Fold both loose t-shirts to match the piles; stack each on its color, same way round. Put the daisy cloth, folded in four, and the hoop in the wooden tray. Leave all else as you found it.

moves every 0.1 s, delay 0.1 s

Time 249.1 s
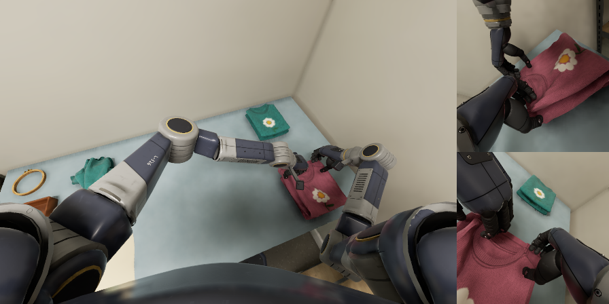C558 R603666335498600492465507593038t515521624i521573625m504573625r487573622l472575609e580631251 L572666323500600500407500464036t515479624i521428625m504427625r488427621l473425609e473587311 E500558

R498496499 L498499498
R498497499
R499498499
L499500499
hold
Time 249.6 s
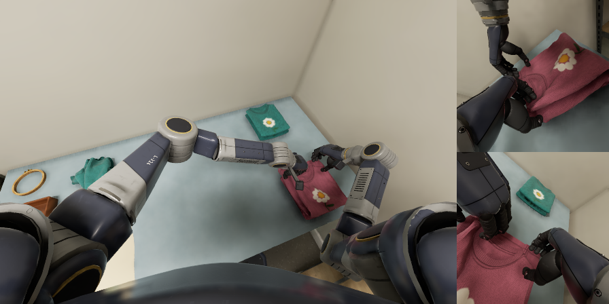C558 R603665335498600492465507593038t515520624i521573625m504573626r487574622l472576609e580631251 L571666323500600500407500464036t515479624i521428625m504427625r488427621l473425609e473587311 E500558

hold
R499497499 L499495498e501495502
R499494499 L498490498
R499490499 L497484499
R500486499 L496480499
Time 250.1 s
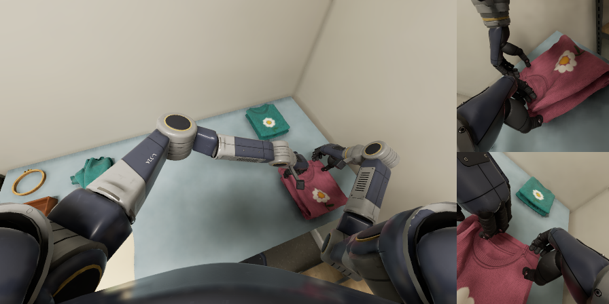C558 R603663335498600492465507593038t515520624i521573625m504573626r487574622l472576609e580631252 L571663323500600500407500464036t515479624i521428625m504427625r488427621l473425609e472585312 E500558

R500483498 L494478498501499500500
R501482498 L492479496501497498500
R502481497501502501500 L489480495501494497500e486491506
R502481496501504501500 L485481494501493497500
R503482493501505501500 L481483492502494497500
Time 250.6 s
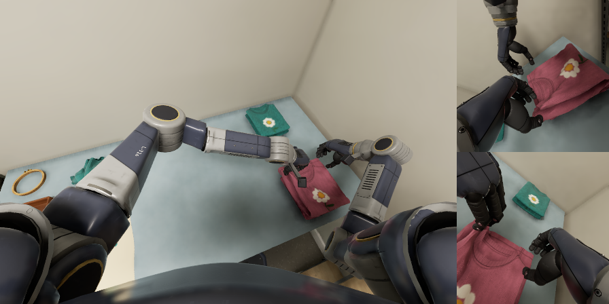C558 R604654335497600493467506594038t515520624i521573625m504573626r487574622l472576609e583630253 L567652322503600502409504459036t515479624i521428625m504427625r488427621l473425609e466581315 E500558

R504483492501506501500 L477484491502494498500
R505484490501506502500 L474485490501493498500
R506484488501505502500 L471486490501493497500e471501501
R507485486501505502500 L468488488502494497500
R508485484501506501500 L464490487502494498500
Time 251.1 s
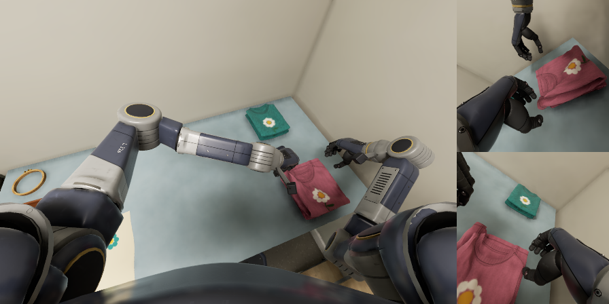C558 R607646330494600495476503597038t515520624i521573625m504573626r487574622l472576609e583630252 L554644317509599506415510448036t515479624i521428625m504427625r488427621l473425609e452581316 E500558

R508486482501506501500 L461492486501494498500
R509487481501505501500 L458493485501493498500e461507491
R509489482501505501500 L458495485501494498500e463505489
R508491484501504501500 L462497487501495498500e464504488
R507493487501503501500 L469499489501496499500
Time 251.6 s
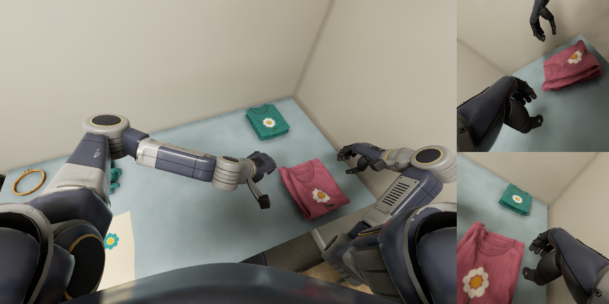C558 R612639321491600498487500599038t515520624i521573625m504573626r487574622l472576609e582631249 L533640311513599510423516439036t515479624i521428625m504427625r488427621l473425609e432585312 E500558

R505495489500503501500 L476500491501497500500
R503497493 L485500494
L494500497500500500500
L499500499500500500500
hold
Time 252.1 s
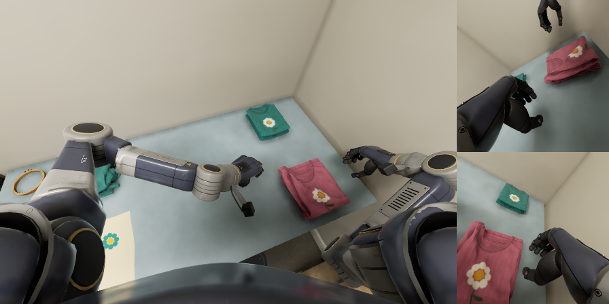C558 R615637318490599499490500600038t515520624i521573625m504573626r487574622l472576609e582631249 L525640308514598511425518436036t515479624i521428625m504427625r488427621l473425609e422587307 E500558

hold
R498499497
R495500495
R492502492501500499500
R489503490
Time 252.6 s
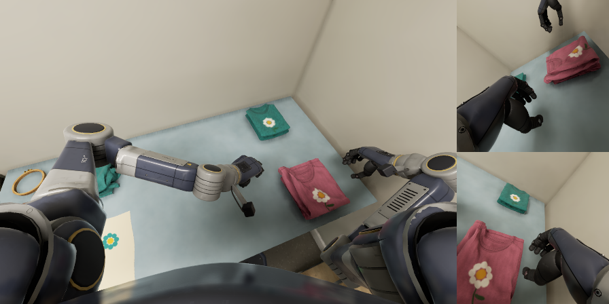C558 R613638317490599499490500599038t515520624i521573625m504573626r487574622l472576609e581631248 L525640308513598511425517436036t515479624i521428625m504427625r488427621l473425609e422587307 E500558

R487504489
R485506488500500499500
R485509487
R485510486500500499500
R486511487
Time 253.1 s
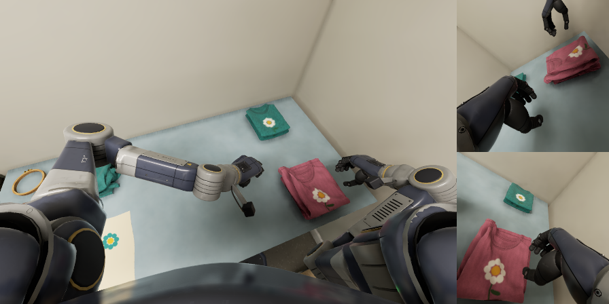C558 R606642311492600500490499599038t515520624i521573625m504573626r487574622l472576609e570634245 L525640308513598511425517436036t515479624i521428625m504427625r488427621l473425609e422587307 E500558

R486512488500500499500
R488513489
R489513490500500499500
R491514491500500498500
R492515492
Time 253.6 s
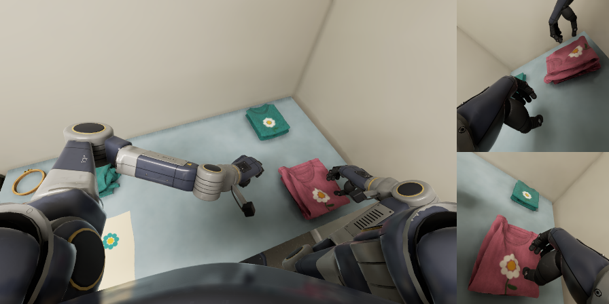C558 R600649305494600500490499600038t515520624i521573625m504573626r487574622l472576609e555635243 L525640308513598511425517436036t515479624i521428625m504427625r488427621l473425609e422587307 E500558

R494517492
R495518493
R496519495
R497520496
R499520498
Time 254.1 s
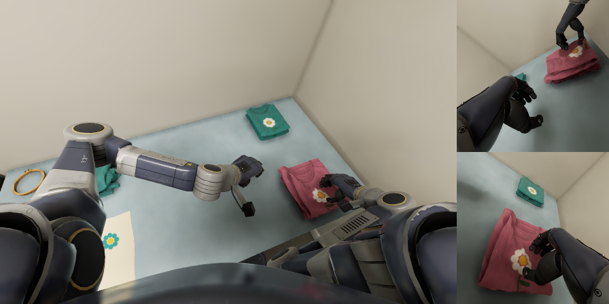C558 R598659302494600500490499600038t515520624i521573625m504573626r487574622l472576609e545634241 L525640308513598511425517436036t515479624i521428625m504427625r488427621l473425609e422587307 E500558

R500519499
R500516499
R499513499
R499511499
R500508499500500499500
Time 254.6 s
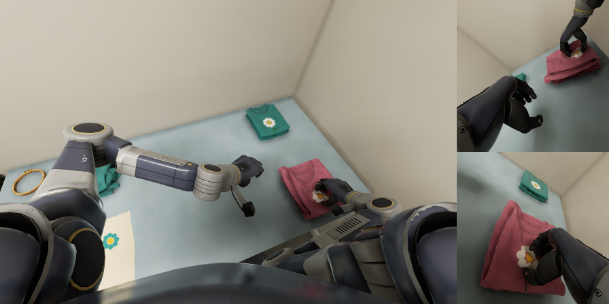C558 R597668302494600500490499599038t515520624i521573625m504573625r487574622l472576609e541633241 L525640308513598511425517436036t515479624i521428625m504427625r488427621l473425609e422587307 E500558

R500505499
hold
L500500500
L500500500
hold
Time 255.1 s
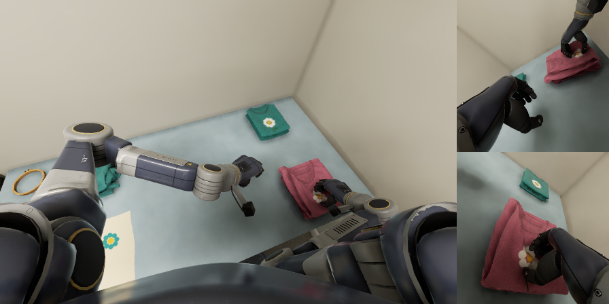C558 R598669302495600500490499599038t515521624i521573625m504573625r487574622l472576609e540633241 L525640308513598511425517436036t515479624i521428625m504427625r488427621l473425609e423587307 E500558

Ri500501500
Rm499501500
Rt500499501
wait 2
R500496499m500501501
R500490499r501500499
R500483499
R500476499r500501500
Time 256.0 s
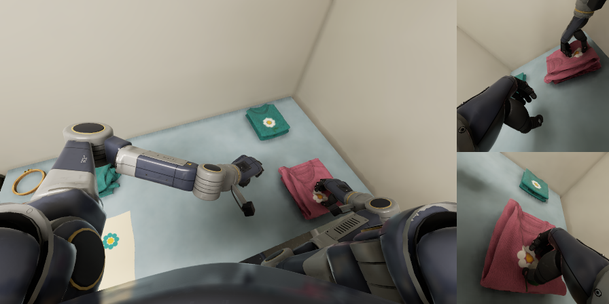C558 R597668302495600500490500599039t515520625i521573625m504574626r488574621l472576609e541633241 L525640308513598511425517436036t515479624i521428625m504427625r488427621l473425609e422587307 E500558

R500473499t500500499r499500501
R500472500
R501473502500500501500m500499499
R503476504500500502500
R507477508500500502500
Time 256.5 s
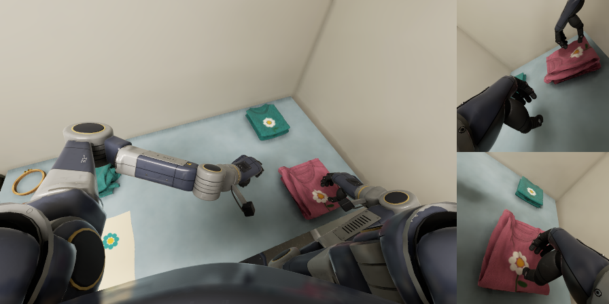C558 R598654302495600500490500600039t515520624i521574625m504574626r487574622l472576609e547634241 L525640308513598511425517436036t515479624i521428625m504427625r488427621l473425609e422587307 E500558

R510477513
R513479517500500502500
R515480520e544497505
R517481524500500501500
R519483526500500501500
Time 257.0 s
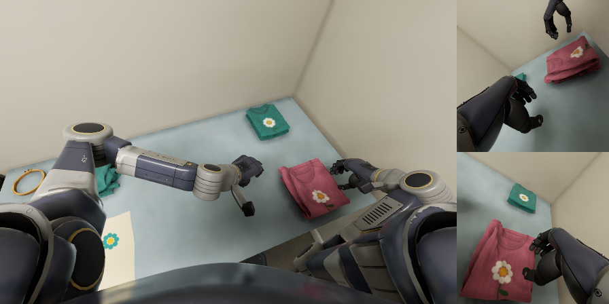C558 R603642310492600500490500599039t515520624i521574625m504573625r487574622l472576609e566634244 L525640308513598511425517436036t515479624i521428625m504427625r488427621l473425609e422587307 E500558

R518486526
R517489523501500501500
R513492518
R509495513
R504497507500500500500
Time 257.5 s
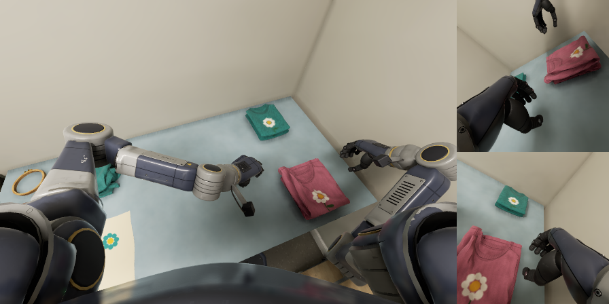C558 R613635323490599499490500599039t515520624i521574625m504573625r487574622l472576609e585629250 L525640308513598511425517436036t515479624i521428625m504427625r488427621l473425609e422587307 E500558

hold
R499499499
hold
Lt500504500i500496500m500496500r500495500l500496500
L499500500501500499500t500507500i500493500m500493500r500493500l500493500
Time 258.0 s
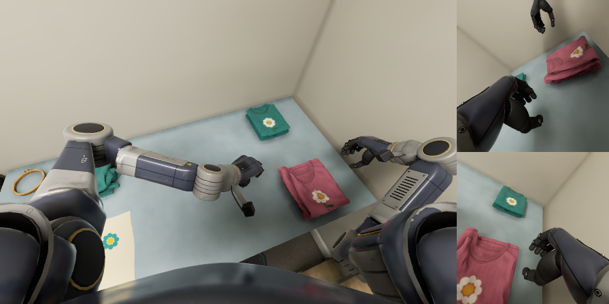C558 R614635326490599499490500599039t515520624i521574625m504573625r487574622l472576609e587629251 L525640308513598511425517436037t515479624i521427625m504427625r488427621l473425609e422587307 E500558

L500501501501501498500
L500502501501501498500
L500502502501501498500
L500502502502501498500
L501502502502502498500
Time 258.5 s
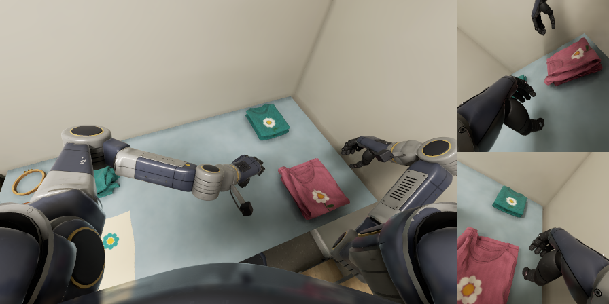C558 R614635326490599499490500599039t515520624i521574625m504573625r487574622l472576609e587629251 L525641309516598513425521437050t515486624i521421625m504421625r488421621l473418609e421588306 E500558

L502502502502502497500
L502503503502502496500
L502504504502502496500
L502504505502502496500
L503504505503502496500
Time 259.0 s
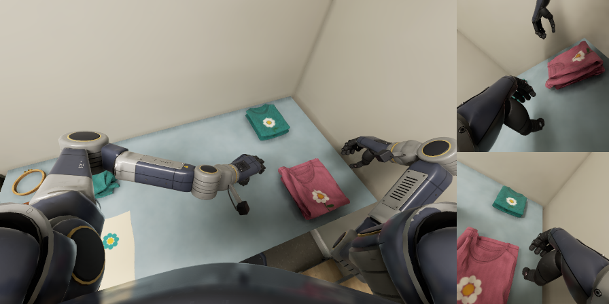C558 R614635326490599499490500599039t515520624i521574625m504573625r487574622l472576609e587629251 L527643311523596516424528441050t515486624i521421625m504421625r488421621l473418609e418591303 E500558

L504504505503502496500
L505505505503502495500
L505506505503503495500
L505506505503503495500
L506506506504503494500
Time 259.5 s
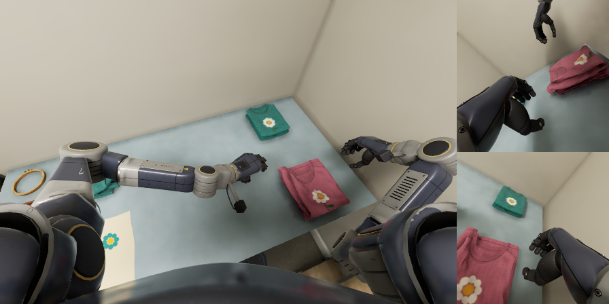C558 R614635326490599499490500599039t515520624i521574625m504573625r487574622l472576609e587629251 L530645315531593520424537447050t515486624i521421625m504421625r488421621l473418609e416595299 E500558

L507507507504503494500
L508508507504503494500
L509508507504504494500
L510508507504504493500
L510508507504503493500
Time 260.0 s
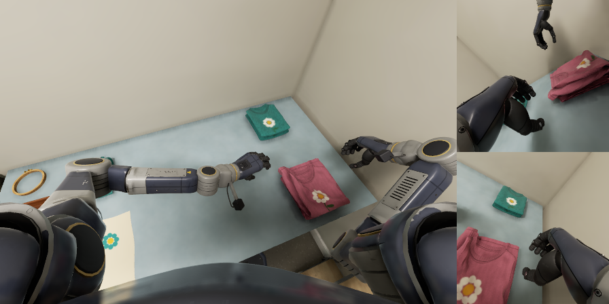C558 R614635326490599499490500599039t515520624i521574625m504573625r487574622l472576609e587629251 L535650319543587524425549455050t515486624i521421625m504421625r488421621l473418609e416604293 E500558

L511509506504503494500
L511509506504504494500
L512509506504504493500
L512509507504503493500
L512510506504503494500
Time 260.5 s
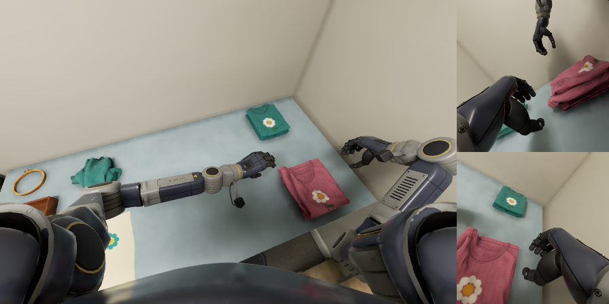C558 R614635326490599499490500599039t515520624i521574625m504573625r487574622l472576609e587629251 L543654324555579527429561464050t515486624i521421625m504421625r488420621l473418609e421617281 E500558

L513511506504503494500
L514512506503503494500
L515513507503503494500
L516514507503503494500
L517514506502503494500
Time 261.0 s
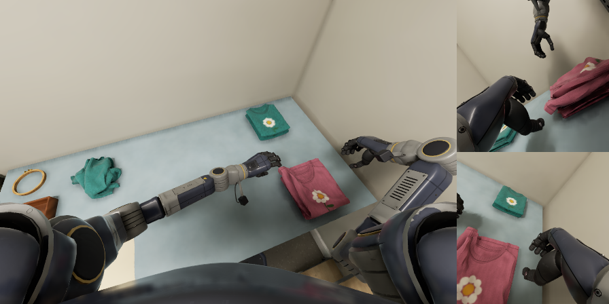C558 R614635326490599499490500599039t515520624i521574625m504573625r487574622l472576609e587629251 L551661328564571528434570472050t515486624i521421625m504421625r488420621l473418609e434628269 E500558

L517512507502502495500
L517508507502502495500
L517503506502502495500
L519499504
L521498501
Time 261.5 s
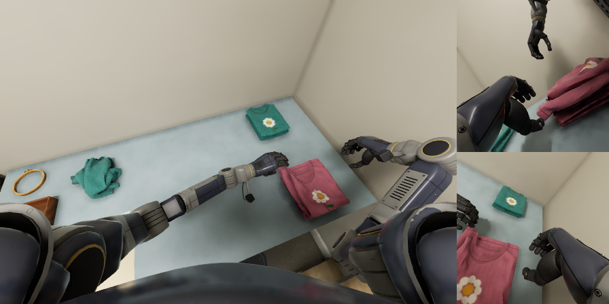C558 R614635326490599499490500599039t515520624i521574625m504573625r487574622l472576609e587629251 L561666331572564526440576477050t515486624i521421625m504421625r488420621l473418609e448630270 E500558

L523497500
L524497499
L520495499
L514493498
L505485500
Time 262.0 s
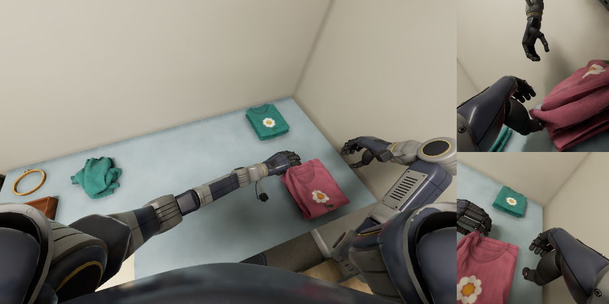C558 R614635326490599499490500599039t515520624i521574625m504573625r487574622l472576609e587629251 L573664332572564527440576477050t515486624i521421625m504421625r488420621l473418609e458628275 E500558

L498478501
L495479501499499502500
L495484500498497504500
L495487499497496505500
L494489498497496505500
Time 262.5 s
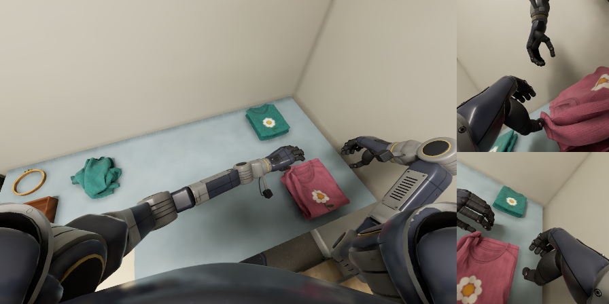C558 R614635326490599499490500599039t515520624i521574625m504573625r487574622l472576609e587629251 L573656332568568527437573474050t515486624i521421625m504421625r488420621l473418609e455627277 E500558

L492489498497497506500
L490490497496497506500
R499499499 L489491497496496506500
L488492495496496506500
L487492495497496507500e486483521
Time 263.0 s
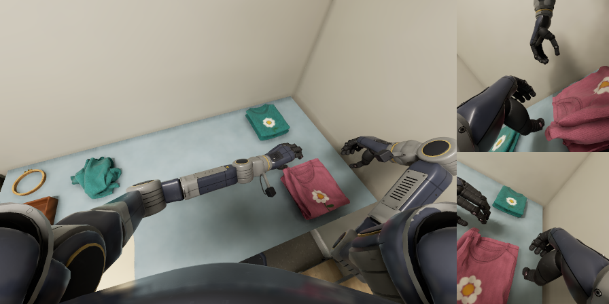C558 R614635325490599499490500599039t515520624i521574625m504573625r487574622l472576609e587629251 L568651331558577527432564464050t515486624i521421625m504421625r488420621l473418609e447622285 E500558

L486493495497496507500e487482521
L485493494496496506500e488483518
L484493494496496506500
L482494494497496506500
L482495493497497506500
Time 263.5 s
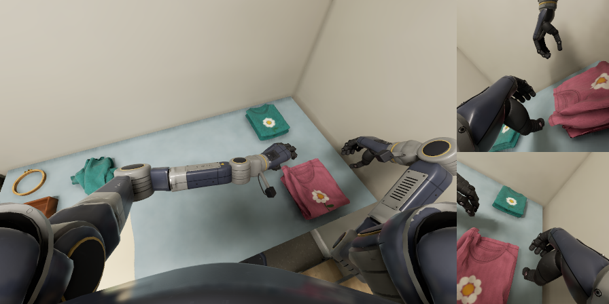C558 R614635325490599499490500599039t515520624i521574625m504573625r487574622l472576609e587629251 L560648329547585526428553455050t515486624i521421625m504420625r488420621l473418609e439614294 E500558

L482495492496497506500
L482496493496497506500
L481497493497497506500
L482497493497497505500
L482497493497497505500
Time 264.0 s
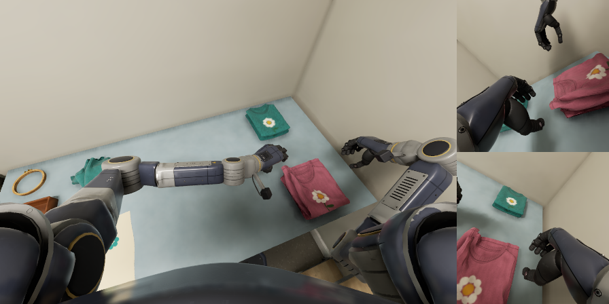C558 R614635325490599499490500599039t515520624i521574625m504573625r487574622l472576609e587629251 L550646325536591522426542447050t515486624i521421625m504420625r488420621l473418609e433609297 E500558

L482497493498497505500e491491505
L483498493498497504500
L484498494498498504500
L485498494498498504500
L486498494498498503500
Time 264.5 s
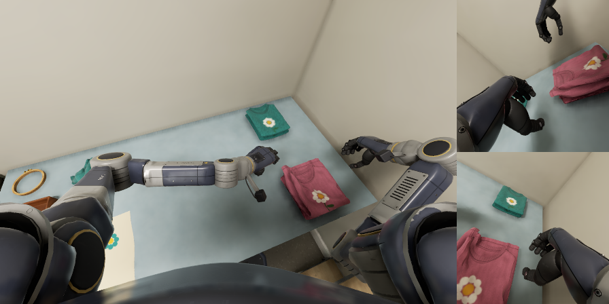C558 R614635325490599499490500599039t515520624i521574625m504573625r487574622l472576609e587629251 L541645322527594520426534442050t515486624i521421625m504420625r488420621l473418609e428606298 E500558

L487499494498498503500
L487499495498498503500
L488499495498499503500
L489499495499499502500
L491499496499499502500
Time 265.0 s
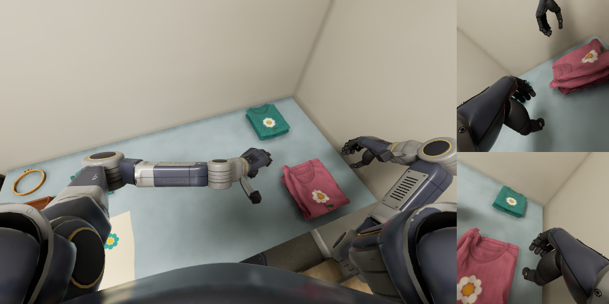C558 R614635325490599499490500599039t515520624i521574625m504573625r487574622l472576609e587629251 L534645319522596518426528438050t515486624i521421625m504420625r488420621l473418609e424604298 E500558

L493500496499499502500
L495500498
hold
hold
hold
R495499498 L496498497500498500500
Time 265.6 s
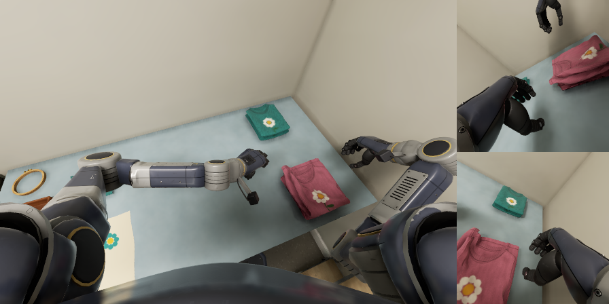C558 R614635325490599499490500599039t515520624i521574625m504573625r487574622l472576609e587629251 L531645318520597517427526437050t515486624i521421625m504420625r488420621l473418609e423604297 E500558

R490498496501500500500 L492496496500496500500
R485498495502500499500 L489495494499494500500e496503495
R481497494502501499500 L486494493499492500500e496504493
R476497493503501499500 L482493492499489500500e496508489
R473497491503500499500 L480491490499488501500e497509489
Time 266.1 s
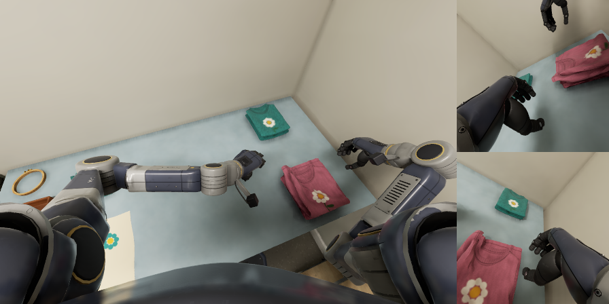C558 R609634324491600501490498599039t515520624i521574625m504573625r487574622l472576609e582631250 L527643316518597517432525431050t515486624i521421625m504421625r488420621l473418609e421606294 E500558

R472496491503500498500 L479491489499487501500e498509490
R471496491503500498500 L480492489499487501500
R471497492503500499500 L480492490499487501500
R472497492503500499500 L479491490499487501500
R472497491503500499500 L479491490498487501500
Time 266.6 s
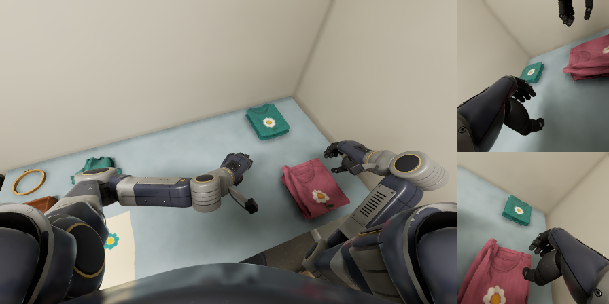C558 R594633320494600508491492599039t515520624i521574625m504573625r487574622l472576609e568634245 L516638311513597519451523416050t515486624i521421625m504420625r488420621l473418609e420611288 E500558

R472497491502500499500 L480492490498488501500
R472497491502500499500 L480492490499488501500
R472497492503500499500 L479491490499487502500
R472497492503500498500 L479491490498487502500
R473497491503500498500 L481492490499488501500e505505496
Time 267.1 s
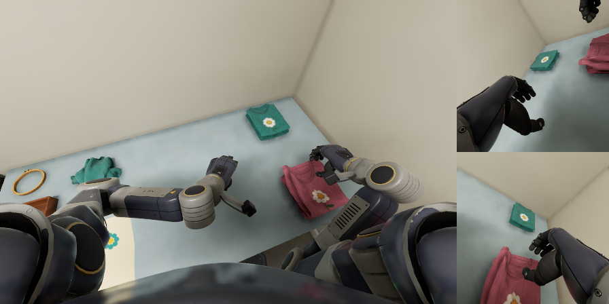C558 R579631316496599513491487599039t515520624i521574625m504573625r487574622l472576609e551634240 L505634307507598519472520406050t515486624i521421625m504420625r488420621l473418609e421615283 E500558

R476497492503500499500 L483493491499489501500e505504497
R480497493 L485494492499491501500
R485498495501500499500e478492491 L489495494499493501500
R490499496501500499500e482493493 L493497496499495501500
R495499497501500500500 L497498498500497500500
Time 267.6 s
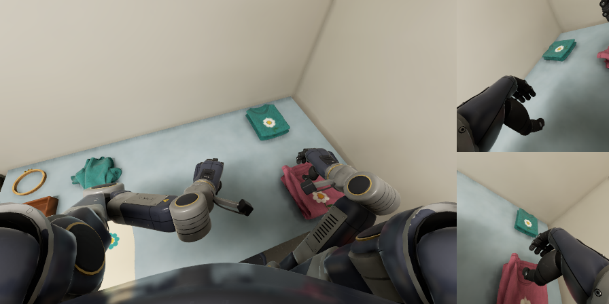C558 R567630313498599517490483598039t515520624i521574625m504573625r487574622l472576609e534630233 L496630303502598518490518402050t515486624i521421625m504420625r488420621l473418609e423618281 E500558

L499499499
R500500499
hold
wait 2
R501500499
R501501499 L501500499
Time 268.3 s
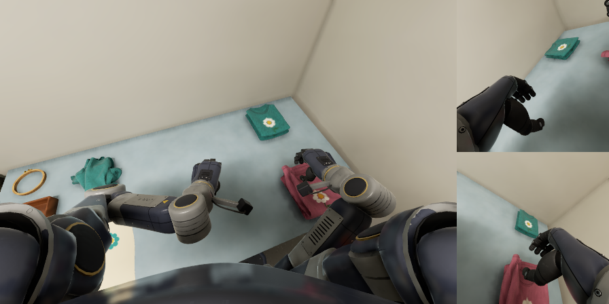C558 R566630312499598518490482598039t515520624i521574625m504573625r487574622l472576609e532629231 L495630302502598518493518402050t515486624i521421625m504420625r488420621l473418609e423618281 E500558

hold
hold
hold
B499503504
B497511515
B495523530
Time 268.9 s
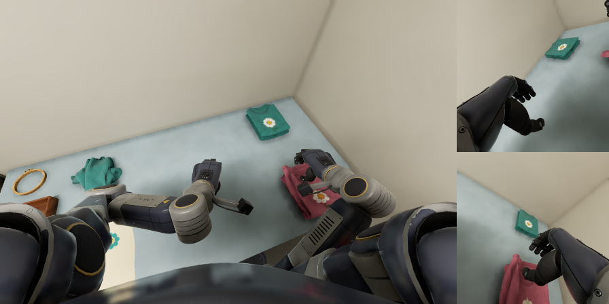C558 R566630312498598518490482598039t515520624i521574625m504573625r487574622l472576609e531629231 L495630302502598518493518402050t515486624i521421625m504420625r488420621l473418609e423618281 E500558

B491535544
B488545556
B486551565
R498498498 L498499498500500500500 B485554570
B485554570
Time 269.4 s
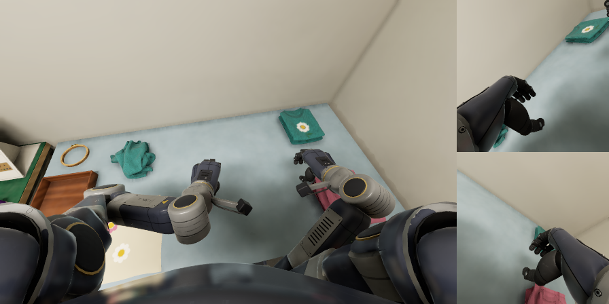C558 R565630312498598518490482598039t515520624i521574625m504573625r487574622l472576609e531628230 L495630302502598517493518402050t515486624i521421625m504420625r488420621l473418609e423618280 E500558

B486551566
B487545558
B490536548
B493526534
B497514519
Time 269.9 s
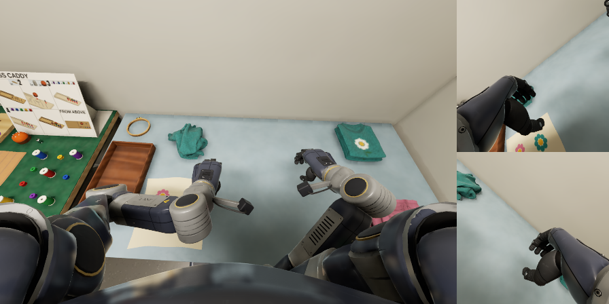C558 R567630313499598518490482598039t515520624i521574625m504573625r487574622l472576609e534629231 L496630302502598517493517402050t515486624i521421625m504420625r488420621l473418609e426619281 E500558

hold
hold
hold
hold
hold
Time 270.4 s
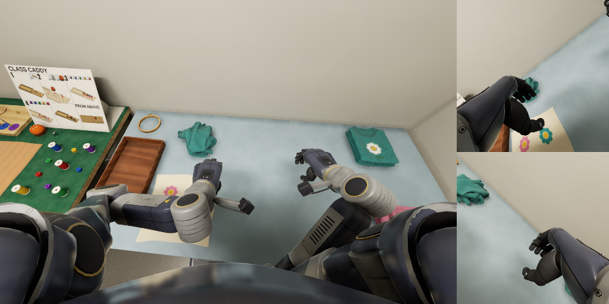C558 R566631313498598517490483598039t515520624i521574625m504573625r487574622l472576609e531629231 L495630302501599517492517402050t515486624i521421625m504420625r488420621l473418609e423619280 E500558

hold
hold
hold
hold
hold
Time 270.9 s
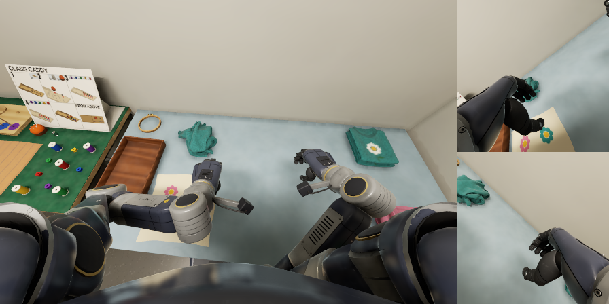C558 R566630313499598518490482598039t515520624i521574625m504573625r487574622l472576609e532629231 L495630302502598517493517402050t515486624i521421625m504420625r488420621l473418609e424619281 E500558

Rt500497500i500503500m500503500r500503500l500503500 L497500503t500494500i500505500m500505500r500505500l500504500
R501499498 L493501508500501500500
R502499498i500502500 L490503513501502500500t500495500i500505500m500505500r500505500l500504500
R503500498 L489504516501503500500i500501500m500501500l500504500
R504500498 L486506520500503500500t501488498i500506499m500503499
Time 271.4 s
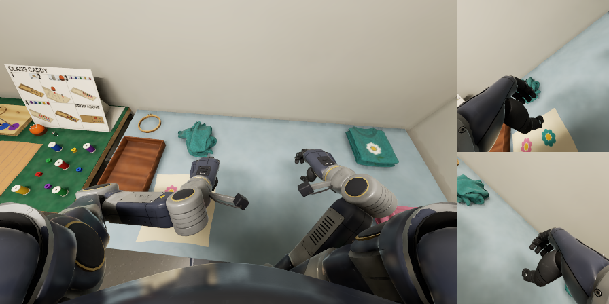C558 R566630312498598518490482598044t515517624i521576625m504576625r487576622l472578609e532629232 L493631306502598518491518402040t515481624i521426625m504426625r488425621l473422609e418616280 E500558

R505500497 L484508523500503500500t500497500i500501500m500501500
R505499497 L483510526501504499500t501489498i500506499m500504499
R505499497 L482511527501504499500t499505501i500499501m500500501
R506499497 L482513526501504500500e474478489
R506500497 L484514526501504500500e479480491
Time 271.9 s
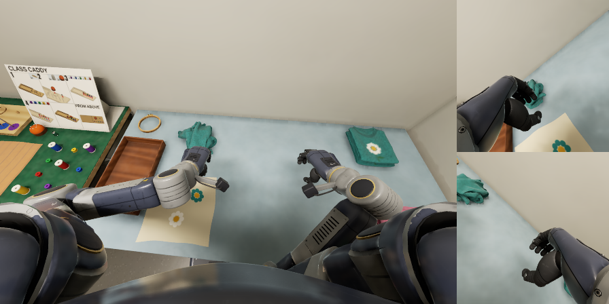C558 R569630312498598518490482598044t515517624i521576625m504576625r487576622l472578609e533629233 L484636319503598518485518403027t516472623i521431625m504429625r488427621l473425609e402606274 E500558

R505500497 L485515526501504500500e483483491
R505500497 L485515525502504499500e487486492
R506500497 L486516523502504499500
R506499497500501500500 L487517523501504500500
R506499497 L488518523
